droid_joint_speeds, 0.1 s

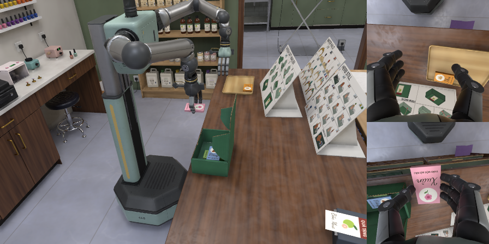R joints 110 58 -113 132 -69 6 73, 402 -209 155, 1 17 -99, -1 99 17, 51, tips 0 -36 145, 23 33 146, 0 33 147, -23 33 146. L joints 107 54 -112 110 -70 13 55, 497 249 151, -1 -19 -98, 2 98 -19, 104, tips 0 62 145, 23 -60 147, 0 -60 147, -23 -60 147. Torso joints 740. Base. Camera 683 -1392 819, -24 82 -53, 97 23 -8

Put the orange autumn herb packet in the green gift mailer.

[-0.04, 0.00, -0.02, -0.02, 0.03, -0.04, -0.03, 0.71, 0.000, 0.000, 0.000, 0.000, 0.000, 0.000, 0.000, 0.000, 0.000, 0.000, 0.000, 0.000, 0.17, -0.73, -0.56, -0.84, 0.03, 0.06, -0.21, 0.17, 0.000, 0.000, 0.000, 0.000, 0.000, 0.000, 0.000, 0.000, 0.000, 0.000, 0.000, 0.000, 0.016, 0.000, 0.000, 0.00]
